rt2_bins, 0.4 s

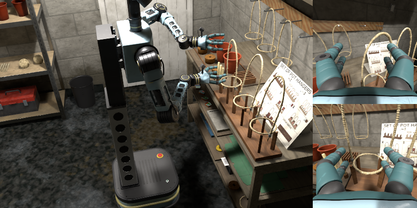R 509 -2 944, 99 16 -3, 16 -99 -2, 84, tips 18 -50 131, 19 50 131, -19 49 131, -19 -50 131. L 543 78 1105, 90 -43 5, -43 -90 0, 98, tips 19 57 131, 19 -57 131, -19 -57 131, -19 57 131. Base. Camera -102 -1537 1931, 12 80 -59, 98 -19 -7

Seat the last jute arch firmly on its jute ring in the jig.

0 128 125 125 126 135 121 63 128 128 128 128 128 128 128 128 128 128 128 128 128 128 128 128 128 128 31 128 128 128 128 128 128 128 128 128 128 128 128 128 128 128
